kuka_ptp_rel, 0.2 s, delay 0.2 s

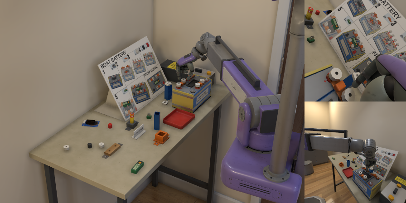R joints 52 89 193 35 -77 -75, 564 -486 139, 0 -1 -100, 95 31 0, 13, tips 15 25 122, 15 70 123, 6 36 87, -9 31 78, -18 32 70. Torso joints 697. Base. Camera -219 1504 1245, 37 -78 -50, -90 -44 0

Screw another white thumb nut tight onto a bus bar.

PTP_REL {A1 -1.88, A2 -0.16, A3 41.8, A4 -4.52, A5 -12.95, A6 -19.43}
GRIP(6.0)
SET_thumb({thumb_x -0.1, thumb_y 6.0, thumb_z -0.1})
SET_index({index_x 0.1, index_y -4.4, index_z 0.2})
